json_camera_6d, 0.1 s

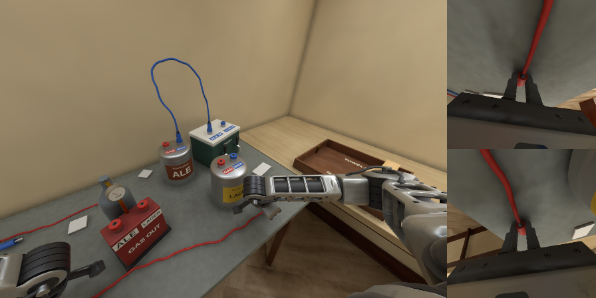R 167 220 573, 40 54 74, -51 -54 67, 17. L -408 385 333, -45 85 29, 47 50 -73, 17. Base. Camera 521, 0 -83 -56
{"right": {"position": [0.167, 0.220, 0.573], "rotation": [-0.761, 0.646, -0.064, -0.513, -0.538, 0.669], "gripper": 0.017}, "left": {"position": [-0.408, 0.385, 0.333], "rotation": [0.763, 0.188, 0.618, 0.468, 0.499, -0.730], "gripper": 0.017}, "base": [0.000, 0.000, 0.000]}

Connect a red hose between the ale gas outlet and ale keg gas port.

{"right": {"position": [0.172, 0.211, 0.557], "rotation": [-0.804, 0.592, -0.058, -0.474, -0.578, 0.664], "gripper": 0.000}, "left": {"position": [-0.404, 0.373, 0.322], "rotation": [0.779, 0.130, 0.614, 0.480, 0.507, -0.716], "gripper": 0.000}, "base": [0.000, 0.000, 0.000]}
